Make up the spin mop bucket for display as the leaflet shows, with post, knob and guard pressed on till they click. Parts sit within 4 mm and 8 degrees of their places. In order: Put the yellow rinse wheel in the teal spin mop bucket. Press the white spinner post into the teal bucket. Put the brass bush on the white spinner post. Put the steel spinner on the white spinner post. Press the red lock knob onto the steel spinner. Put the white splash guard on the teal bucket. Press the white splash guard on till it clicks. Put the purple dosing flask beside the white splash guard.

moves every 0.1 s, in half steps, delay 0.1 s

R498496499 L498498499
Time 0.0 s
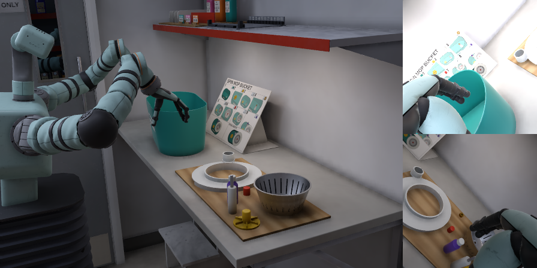C517 R476582570500600500592500540081t513490603i518589604m503590605e441564491 L444580681500600500408500460081t513510603i518411604m503410605e374572716

R496490499e498492499 L496490499e491480501
R494476498501500498500e492472498 L494474498e472436503
R494458498e488452498 L492458498501500498500e463412498
R492446499e491446501 L492446499e468412494
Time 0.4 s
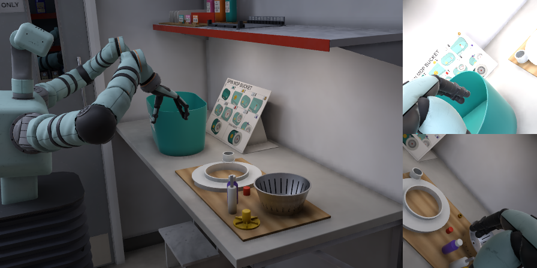C517 R476579570500600500592500540081t513490603i518589604m503590605e440561491 L444577680500600500408500460081t513510603i518411604m503410605e371565716

R494444500e494448504 L494442500e478420491
R499454502e495454503 L500454500e484436491
R502466501e497462503 L502466501e490452493
R502466501e496464501 L501468503e489454494
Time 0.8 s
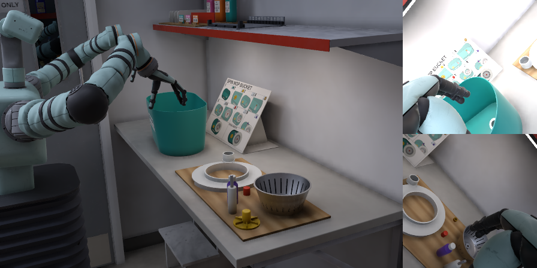C517 R475568569500600500592499540081t513490603i518589604m503590605e438549491 L443566680500600501408501460081t513510603i518411604m503410605e365547714

R500466500e496460501 L500466500e489452494
R497472501500500500500e496462501 L498472499e491454495
Re497474501 L497484501500500500500e493468496
R498496499 L497496501e496486499
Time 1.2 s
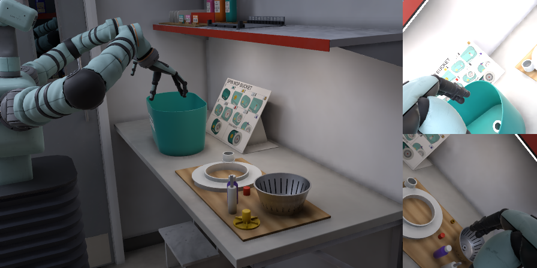C517 R476562570500600500592500540081t513490603i518589604m503590605e437540491 L444560680500600501408500460081t513510603i518411604m503410605e363536713

Le503500499
hold
hold
hold
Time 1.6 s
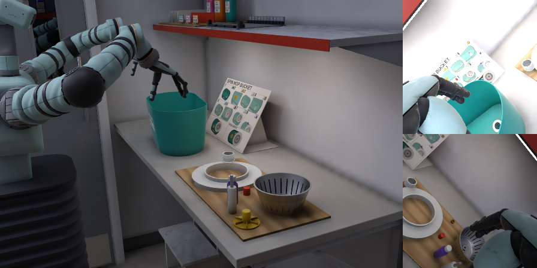C517 R476562570500600500592500540081t513490603i518589604m503590605e436539491 L444560681500600500408500460081t513510603i518411604m503410605e362535712

L494498498
L497510497499502502500
L499526496498506506500
L501542492498510508500e513532504
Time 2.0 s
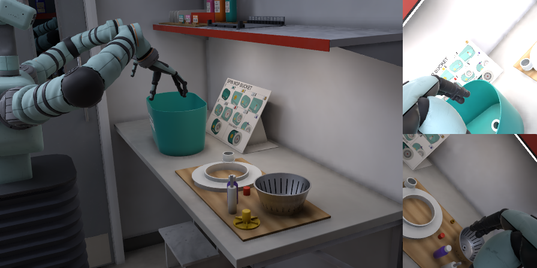C517 R476562570500600500592500540081t513490603i518589604m503590605e436539490 L444562680499600500408499461081t513510603i518411604m503410605e362535713

L499558489497514510500e517548506
L498574487496516511500e517560507
L493588481494518513500e515574507
L486598477491520514500e511584506
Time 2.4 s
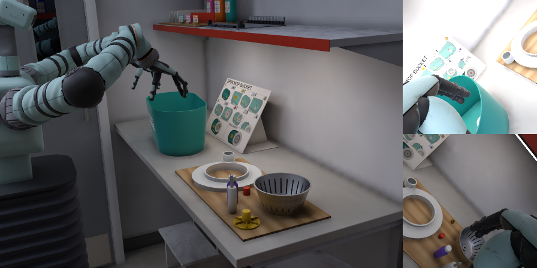C517 R476562570500600500592500540081t513490603i518589604m503590605e436539491 L444580677489599497404488474081t513510603i518411604m503410605e366549714

L479608474489522513500e503594503
L472618470487524515500e496606501
L464622467483522513500e485618495
L454624466479520512500e470628488
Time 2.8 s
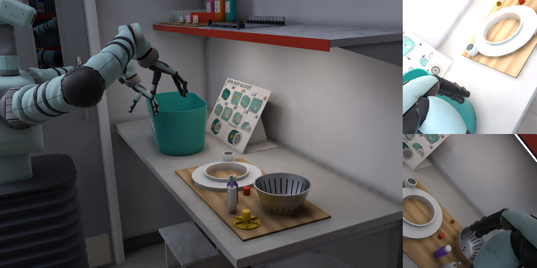C517 R476562570500600500592500540081t513490603i518589604m503590605e436539490 L439603671478597492403478490081t513510603i518411604m503410605e366565715

L445622463477520512500e456628481
L434620462476516509500e440628472
L428616464475510507500e422626462
L418610467475506507500e408618452
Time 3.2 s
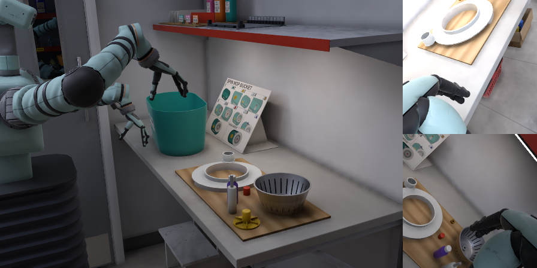C517 R476562570500600500592500540081t513490603i518589604m503590605e436539490 L426630662469593478405470508081t513510603i518411604m503410605e356594711

L411602471475502505500e394606443
L406594474477496505500e385592433
L402588479482492505500e380574423
L396580483484488505500e375554418
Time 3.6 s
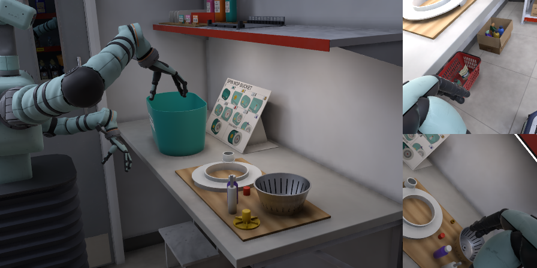C517 R476562570500600500592500540081t513490603i518589604m503590605e436539491 L407653656467586461406469513081t513510603i518411604m503410605e333617698

L392574488487486506500e376536414
L389566493493484508500e381520411
L388556495495484509500e389504414
L388548495498484512500e399490417
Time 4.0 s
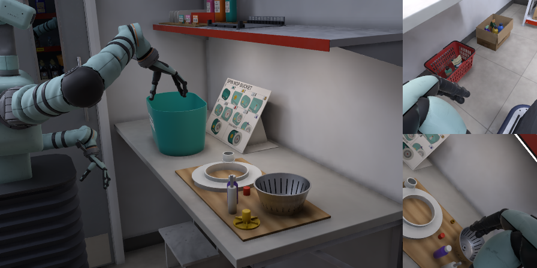C517 R476562570500600500592500540081t513490603i518589604m503590605e437539491 L380670653468580449406465503081t513510603i518411604m503410605e299626674

L389540498500484513500e410480421
L396532498502486513500e421474426
L404524498505488512500e435472435
L415518498505490512500e447470443
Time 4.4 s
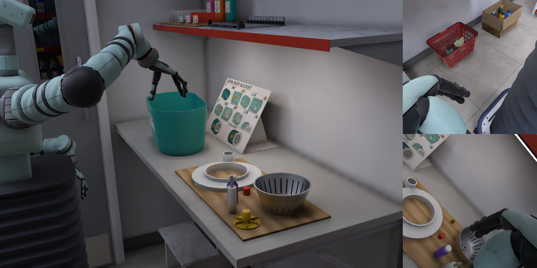C517 R476562570500600500592500540081t513490603i518589604m503590605e437539491 L359677652468578446410458494081t513510603i518411604m503410605e284622660

L427512498505492512500e460472455
L444506499503494509500e469478465
L460504500e480484477
L479500500501498503500
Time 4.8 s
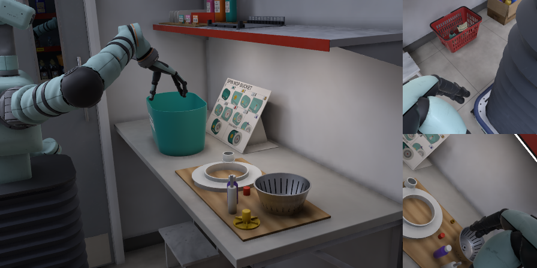C517 R476562570500600500592500540081t513490603i518589604m503590605e437539491 L344680652465577446413452487081t513510603i518411604m503410605e274616649

hold
hold
hold
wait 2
L497496501
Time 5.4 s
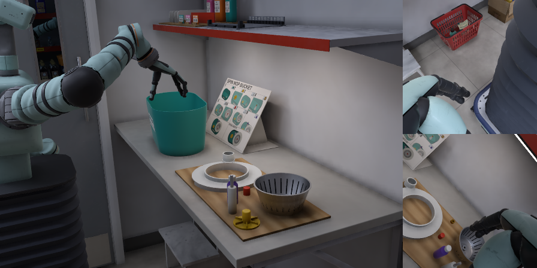C517 R476562570500600500592500540081t513490603i518589604m503590605e437539491 L343680652465577446414451486081t513510603i518411604m503410605e273615648

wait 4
Ri501500500
Rm501500500
Ri502500500m502500500
hold
hold
hold
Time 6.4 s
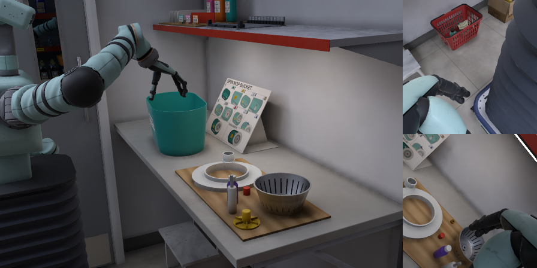C517 R476562570500600500592500540081t513490603i520589604m505590605e437539491 L343680652465577446414451486081t513510603i518411604m503410605e273615648

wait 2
R499502502499498502500
R497516503497490503500e499502497
R496540505494478504500e490494491
R497564503494466506500e483488486
R495580496496458505500e477490480
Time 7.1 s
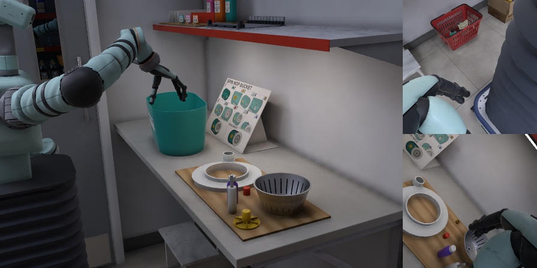C517 R476567570498600498588503548081t513490603i520589604m505590605e436538490 L343680652465577446414451486081t513510603i518411604m503410605e273615648

R495586490501456503500e474494477
R496580486506458500500e474496477
R495566482508466496500e475496479
R497546484508476494500e478496483
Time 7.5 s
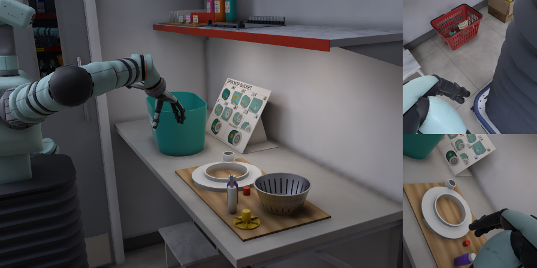C517 R475585569497600496568505573081t513490603i520589604m505590605e431537486 L343680652465577446414451486081t513510603i518411604m503410605e273615648

R497524491506486496500e487498489
hold
hold
R499498502
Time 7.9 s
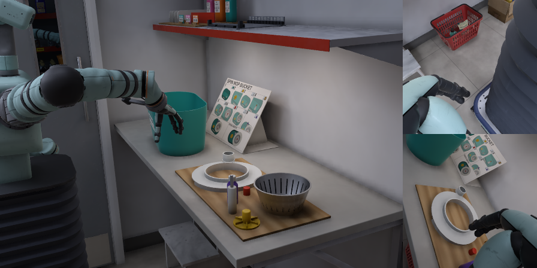C517 R475592566500600500559500581081t513490603i520589604m505590605e428536483 L343680652465577446414451486081t513510603i518411604m503410605e273615648

hold
R505500497
R530510485
R557522472
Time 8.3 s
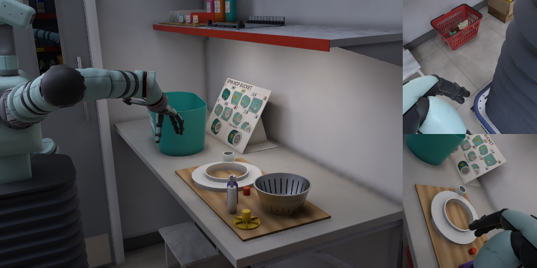C517 R476593566500600500559500581081t513490603i520589604m505590605e428536483 L343680652465577446414451486081t513510603i518411604m503410605e273615648

R576530466500506500500
R586534461501514498500t500503501i500494501m500497500
R589534457501516498500t500508501i500488501m500491500
R588534455499516497500t500511501i500486501m500488500
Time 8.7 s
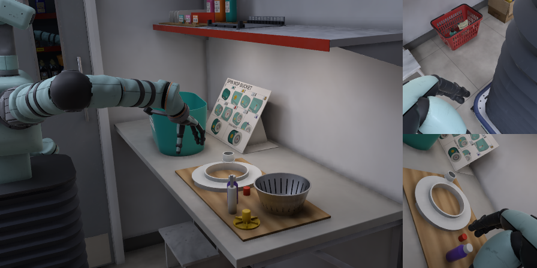C517 R494601558500600500564500577081t513491604i520585605m505588605e432540485 L343680652465577446414451486081t513510603i518411604m503410605e273615648

R588534455499516497500t500512500i500488500m500488500
R588536455499518497500t500511500i500496500m500488500
R588536455499518497500t500505500i500496500m500495500
R586538456499516497500t500506500i500497500m500495500e536530539
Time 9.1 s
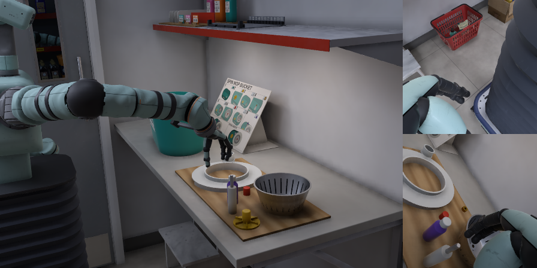C517 R513609548500600500573500568056t513505605i520573606m505573605e439545491 L343680652465577446414451486081t513510603i518411604m503410605e273615648

R578552460501518498500t500507500m500498500
R567566467499518497500t501521497i499491499m500491498
R545584477499516497500t500504500i500498500m500497500
R523590486499516497500t500496500i500501500m500501500
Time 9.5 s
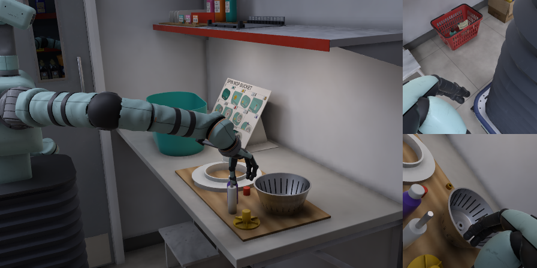C517 R530623540499600500581500559037t513517604i519566605m505567604e446555500 L343680652465577446414451486081t513510603i518411604m503410605e273615648

R508582494499512497500m500503501
R500562500499508497500
R497530501
R497506501
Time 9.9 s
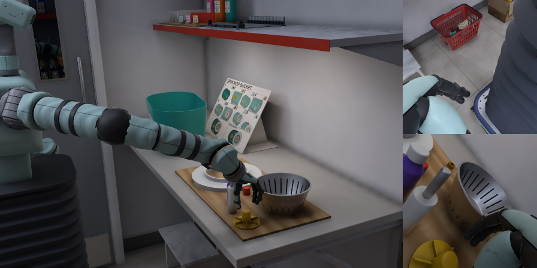C517 R532639539500600500585500552047t513510604i520569605m505569605e449567505 L343680652465577446414451486081t513510603i518411604m503410605e273615648

hold
R497496501
R497500501t500504500i500497500m500497500
R497514501t500506500i500495500m500495500
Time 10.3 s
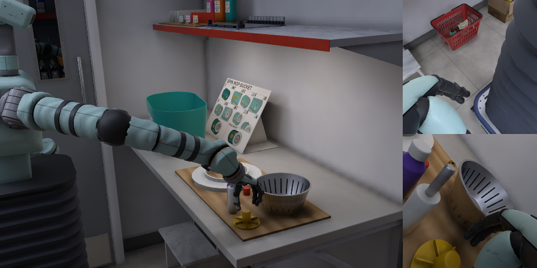C517 R532640539500600500585500552047t513509604i520569605m505569605e449567505 L343680652465577446414451486081t513510603i518411604m503410605e273615648

R497528501t500505500m500495500
R497530501i500499500m500499500
R498524499t500509499i500496499m500496499
R497510501t500502500i500498500m500498500
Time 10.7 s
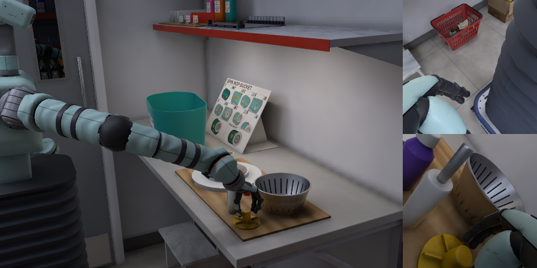C517 R532646539500600500585500552038t513515604i520565605m505565605e449571507 L343680652465577446414451486081t513510603i518411604m503410605e273615648

Rt500508499i500495500m500495499
Rt500496500i500501500m500501500
Rt500501500i500498500m500498500
Rt500502501i500495500m500496501
Ri500496500m500496500
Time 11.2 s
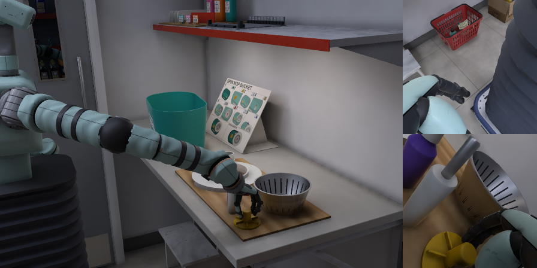C517 R532647539500600500585500552032t513518604i520562605m505562605e449572507 L343680652465577446414451486081t513510603i518411604m503410605e273615648

Rt500504500i500496500m500495500
Rt500505500i500495500m500495500
Rt500503499i500499500m500499500
Rt500510498i500496499m500497499
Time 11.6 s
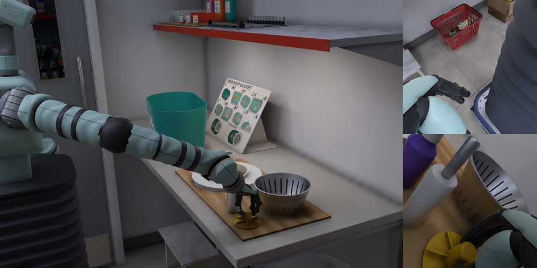C517 R532647539500600500585500552023t513522605i520557605m505557605e449572507 L343680652465577446414451486081t513510603i518411604m503410605e273615648

Rt501516495i499494498m500494497
Rt501517495i499492498m500493497
Rt502516495i499491498m500491497
hold
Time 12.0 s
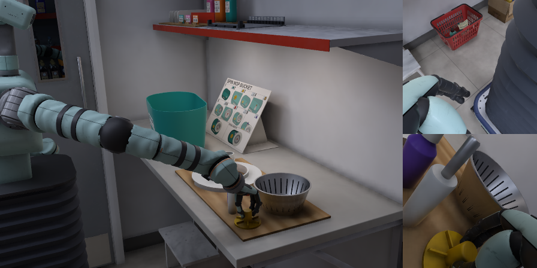C517 R532647539500600500585500552019t513525604i520556605m505556605e449572507 L343680652465577446414451486081t513510603i518411604m503410605e273615648

hold
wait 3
R497494501
R497492501
hold
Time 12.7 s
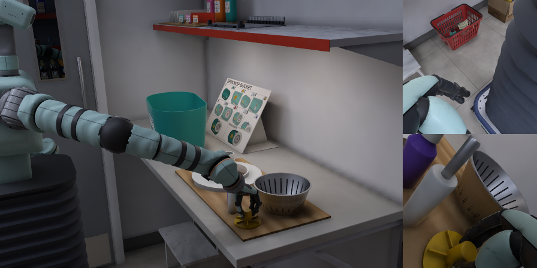C517 R532647539500600500585500552019t513524604i520556605m506555605e449572507 L343680652465577446414451486081t513510603i518411604m503410605e273615648

hold
R497460501e502468492
R497424501
R496404501500496500500
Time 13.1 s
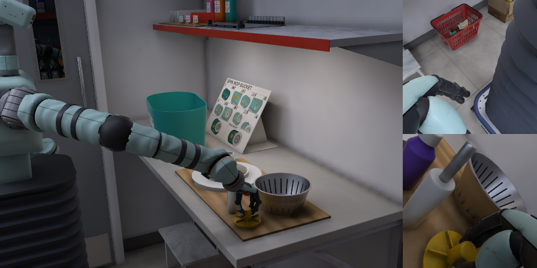C517 R532644539500600500585500552019t513524604i520556605m506555605e449569506 L343680652465577446414451486081t513510603i518411604m503410605e273615648

R496396501500490500500
R492392504502486501500
R486396512502482501500
R467408529500480500500e485448481
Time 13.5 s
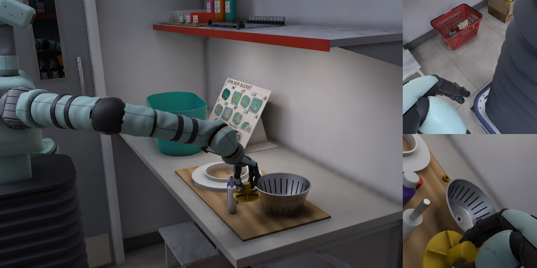C517 R531620540501600500581499559019t513524604i520556605m506555605e447555500 L343680652465577446414451486081t513510603i518411604m503410605e273615648

R450422545499482502500
R435442557499482502500
R427460565500482500500
R423468568502482501500
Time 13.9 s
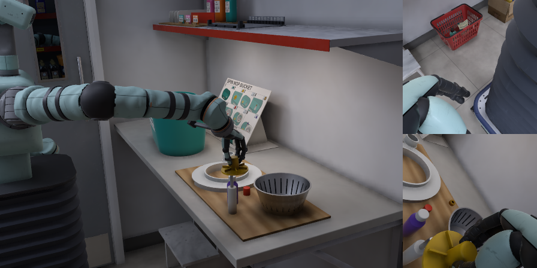C517 R521606548501600500573500568019t513524604i520556605m506555605e443547496 L343680652465577446414451486081t513510603i518411604m503410605e273615648

R421470569501480503500
R423472570501480503500
R423474570499482502500
R423472570499482502500
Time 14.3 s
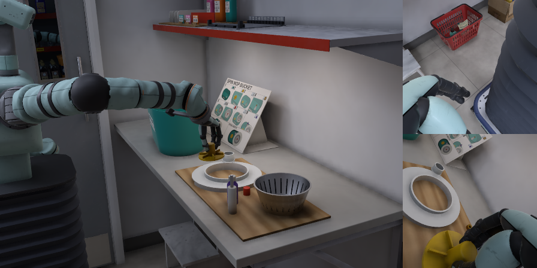C517 R505601562501600500563499578019t513524604i520556605m506555605e440543493 L343680652465577446414451486081t513510603i518411604m503410605e273615648

R423472570502482501500e499478508
R421476569502482501500
R421478569501482503500
R423482570499480502500
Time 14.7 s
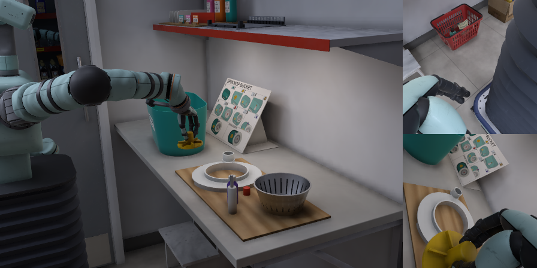C517 R488596577501600500552499585019t513524604i520556605m506555605e440538495 L343680652465577446414451486081t513510603i518411604m503410605e273615648

R423486570500480500500
R421486569502482501500
R421488569501482503500
R423490568499482502500
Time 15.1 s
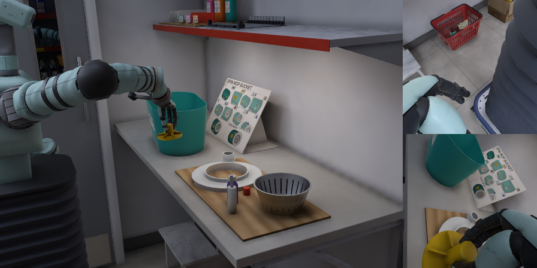C517 R471593592501600500540500592019t513524604i520556605m506555605e443536501 L343680652465577446414451486081t513510603i518411604m503410605e273615648

R427490565500484500500e519482550
R436490555
R451492541
R474494521
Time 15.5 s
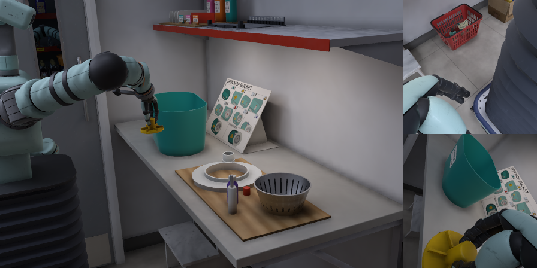C517 R455591606501600500530500595019t513524604i520556605m506555605e447533512 L343680652465577446414451486081t513510603i518411604m503410605e273615648

R492496506
hold
Rt503516495i498491497m499493497
hold
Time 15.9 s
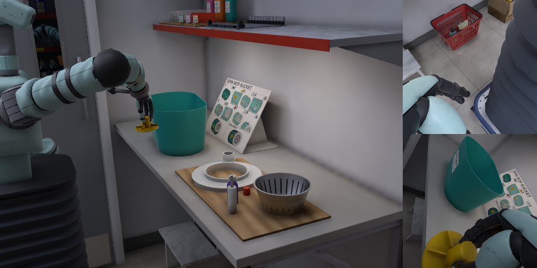C517 R452591609501600500530500595019t513524604i520556605m506555605e448532515 L343680652465577446414451486081t513510603i518411604m503410605e273615648

hold
R498498499
hold
R499498497
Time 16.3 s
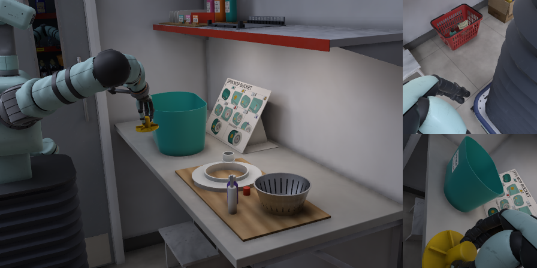C517 R452591609501600500530500595018t514524604i519556605m505554604e448532514 L343680652465577446414451486081t513510603i518411604m503410605e273615648

hold
hold
Rt500517495
B501502500
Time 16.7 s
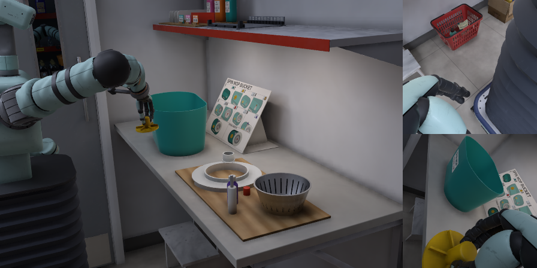C517 R452591609500600500530500595018t514524604i519556605m505554604e448532514 L343680652465577446414451486081t513510603i518411604m503410605e273615648

B504507501
B509515502
B514524503
L501500509 B518532503
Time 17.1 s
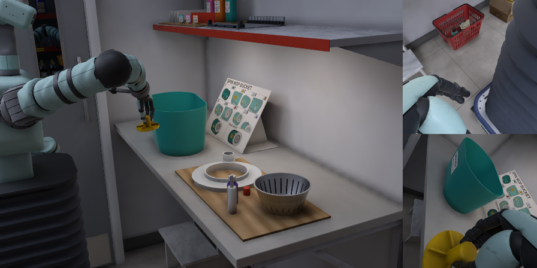C517 R452591613501600501529499596018t513524604i519555605m505555604e449532518 L343679656465577447414451486081t513510603i518411604m503410605e273615651

B521538504
Rm500494499 B525544505
B528549506
B530553506
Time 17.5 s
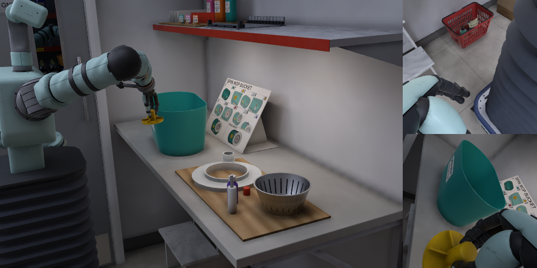C517 R454591636501600500528500596018t513524604i519556605m505555605e452532539 L344680678466577446414451485081t513510603i518411604m503410605e274615669

B532556506
B533558507
B533559507
B533559507
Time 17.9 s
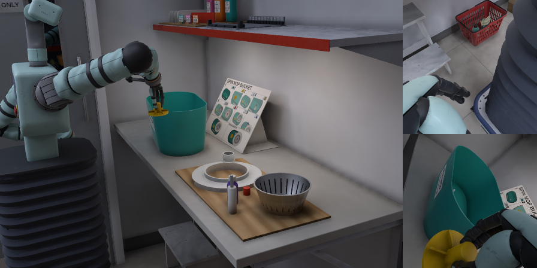C517 R456591667500600500526500597018t513524604i519556605m505555605e456532569 L345680706467577445414451483081t513510603i518411604m503410605e275615696

B532557507
B531554506
B528550505
B525545505
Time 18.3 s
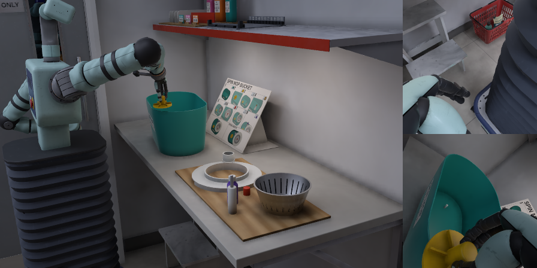C517 R457591702500600500524500597018t513524604i519556605m505555605e459532606 L346680738468577444415451481081t513510603i518411604m503410605e276615729

B522539505
B519533504
B515526503
B510517502
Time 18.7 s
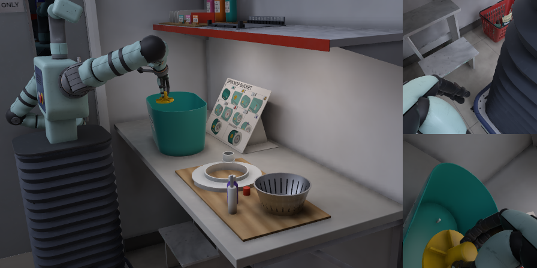C517 R458591719501600500523500597018t513524604i519556605m505555605e460532621 L346680754469577444415451480081t513510603i518411604m503410605e276615742

B505509501
Rt500516495m500493497
hold
hold
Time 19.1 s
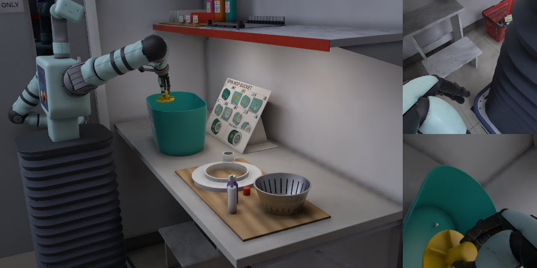C517 R458591722501600500523500597018t513524604i519556605m505555605e461532627 L346680757469577444415451480081t513510603i518411604m503410605e276614748

hold
hold
hold
hold
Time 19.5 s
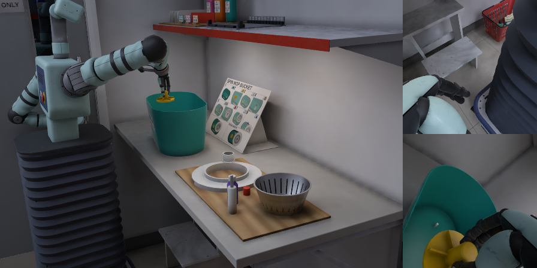C517 R458591722500600500523500597018t512524604i519556605m505555605e461532628 L346680757469577444415451480081t513510603i518411604m503410605e276615748

hold
hold
R501496529500498500500
R502498564500494500500
